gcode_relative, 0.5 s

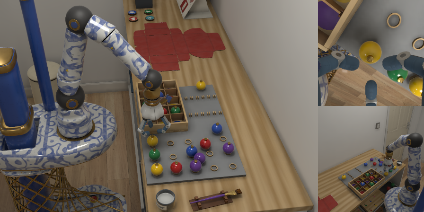R 372 -114 91, 0 0 -100, 15 -99 0, 37, tips 0 -27 133, 23 13 133, -23 14 132. Base. Camera 254 -1313 1191, 9 77 -63, 99 -12 0

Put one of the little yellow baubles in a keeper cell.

G91 G1 X-0.5 Y0.6 Z-9.0 A0.0 B0.0 C0.0 S28.2
M100 (thumb) 0.0 6.0 0.0
M100 (index) -4.4 -2.3 0.1
M100 (middle) 4.1 -3.1 0.1
